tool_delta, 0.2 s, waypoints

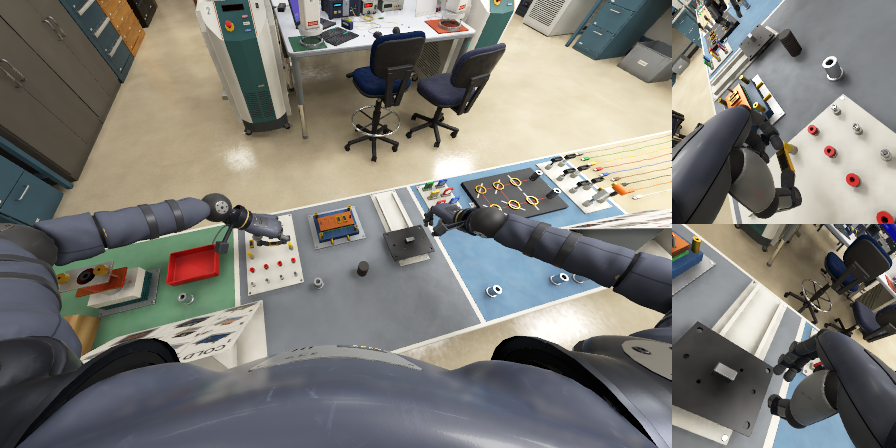R 315 637 373, 0 100 0, -22 0 98, 23, tips 15 28 124, 24 66 126, 6 66 125, -10 40 66, -21 39 59. L -200 657 323, -2 100 -1, -100 -2 -10, 15, tips 17 -26 107, 17 -66 108, 7 -45 62, -10 -42 56, -22 -41 51. Base. Head 0 59. Camera 735, 0 85 52, 100 0 0

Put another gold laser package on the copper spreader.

R500500500500500500499t500500500i500500499m500500499r500500501l500500499 L492482490499500481485t500493497i501508496m500500500r500501500l501501500 B500500499
